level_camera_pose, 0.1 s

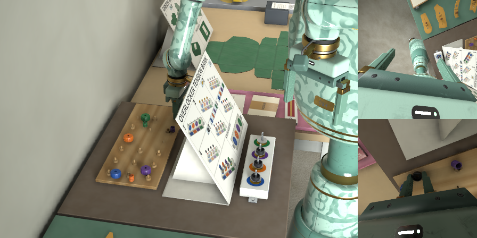R -8 1055 1724, 1 100 1, -33 1 -94, 24. L 264 612 1025, 0 100 0, -66 0 75, 110. Base. Camera 1080, 0 53 85, 100 1 0
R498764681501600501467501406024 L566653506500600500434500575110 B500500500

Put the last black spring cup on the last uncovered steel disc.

R498762681501600501467501406015
